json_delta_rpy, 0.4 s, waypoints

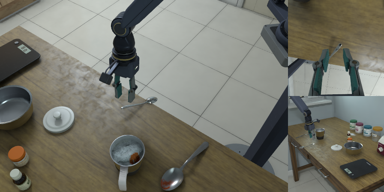R 618 20 91, 6 17 -98, 84 -54 -5, 32. Camera 634 544 718, -9 -63 -77, -99 14 0

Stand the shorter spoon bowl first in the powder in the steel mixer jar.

{"arm": {"position": {"x": -9.9, "y": -6.2, "z": -24.8}, "rotation": {"roll": -8.5, "pitch": 4.5, "yaw": -25.0}}}
